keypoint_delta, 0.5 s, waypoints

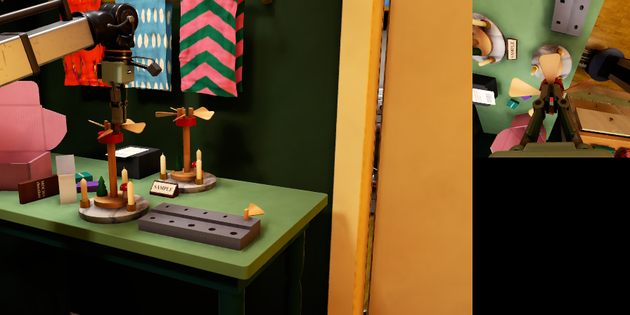R -280 186 1169, -4 100 1, -22 0 -98, 5. Base. Camera 426, 0 24 97, 100 0 0

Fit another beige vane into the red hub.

R501516500497500495499500505 B500500500
